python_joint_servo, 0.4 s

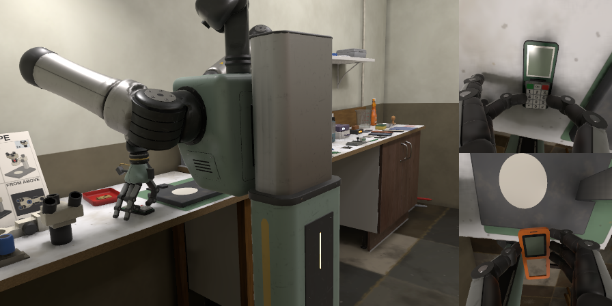R joints 139 28 -123 143 -53 21 -84, 330 -130 89, -1 -1 -100, 22 -97 1, 43, tips 0 -31 145, 23 30 147, 0 29 147, -23 29 147. L joints 115 23 -117 125 -65 10 -68, 404 94 14, 0 2 -100, 23 -97 -2, 27, tips 0 25 129, 23 -87 140, 0 -20 131, -23 -87 140. Torso joints 581. Base. Camera -578 661 372, 70 -69 -17, -70 -71 -4
right.servo_j([2.420, 0.492, -2.144, 2.503, -0.929, 0.359, -1.459])
right.gripper.move(0.043)
right.move_thumb(0.000, -0.031, 0.145)
right.move_index(0.023, 0.030, 0.147)
right.move_middle(0.000, 0.029, 0.147)
right.move_ring(-0.023, 0.029, 0.147)
left.servo_j([2.005, 0.401, -2.038, 2.181, -1.135, 0.172, -1.192])
left.gripper.move(0.027)
left.move_thumb(0.000, 0.025, 0.129)
left.move_index(0.023, -0.087, 0.140)
left.move_middle(0.000, -0.020, 0.131)
left.move_ring(-0.023, -0.087, 0.140)
torso.move(0.581)
base.move(0.000, 0.000, 0.000)

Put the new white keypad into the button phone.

right.gripper.move(0.027)
right.move_thumb(0.000, -0.016, 0.141)
right.move_index(0.023, 0.022, 0.145)
right.move_middle(0.000, 0.019, 0.145)
right.move_ring(-0.023, 0.020, 0.145)
left.gripper.move(0.037)
left.move_thumb(0.000, 0.028, 0.129)
left.move_index(0.023, -0.096, 0.134)
left.move_middle(0.000, -0.026, 0.131)
left.move_ring(-0.023, -0.096, 0.134)
